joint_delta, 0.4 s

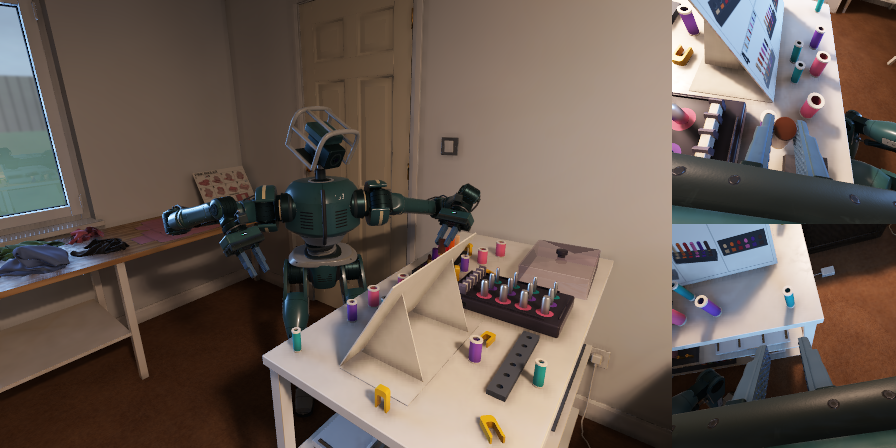R joints 91 66 -72 114 -84 68 5, 486 -204 183, 44 45 -77, 71 -70 -1, 33. L joints 121 117 -98 122 123 -78 138, 316 385 168, 47 -60 -65, -78 -62 1, 23. Torso joints 252. Base. Camera 1443 -64 603, -95 8 -30, 9 100 -3

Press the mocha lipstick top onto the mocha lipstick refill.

L508599542566540396438490 B500500500
